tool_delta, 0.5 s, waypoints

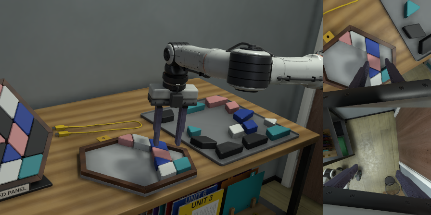R 968 466 1800, 0 100 0, 93 0 38, 128. L 86 623 1213, 0 100 0, 97 0 24, 53. Base. Camera 692, 4 39 92, 99 -11 0

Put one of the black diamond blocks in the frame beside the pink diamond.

R500500500 L580638509500500442505 B500500500
